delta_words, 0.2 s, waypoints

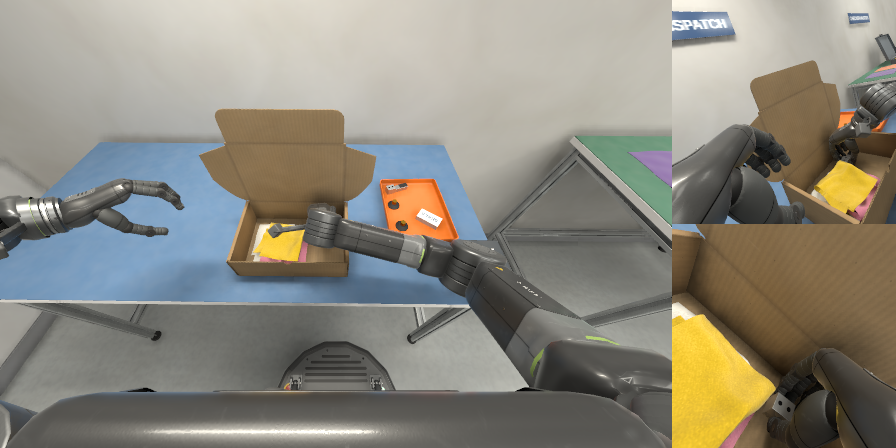R -55 558 388, 0 99 11, -11 -11 99, 20, tips 14 27 125, 21 63 126, 4 62 125, -13 59 122, -27 58 109. L -339 359 280, 57 81 16, -47 48 -74, 44, tips 15 -17 124, 21 -76 125, 4 -76 125, -13 -76 122, -28 -78 110. Base. Head 0 52. Camera 1380, 0 81 59, 100 0 0

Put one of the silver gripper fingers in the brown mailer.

R right 0 open 4t500498500i500503500m500503500r500503500l500504500 L right 0 tipaway 0 close 1t500500500r501499499l500500500 B500500500
